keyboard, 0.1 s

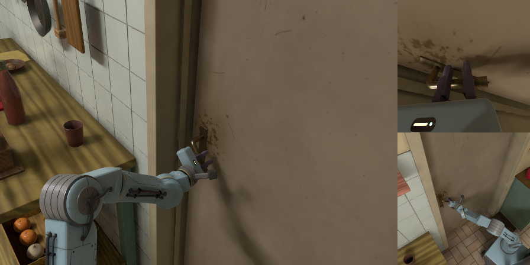R 76 682 854, 65 -1 76, 51 75 -42, 21. Base. Camera 1660, 4 56 83, 100 -7 0

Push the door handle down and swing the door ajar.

> d4 f2 w6
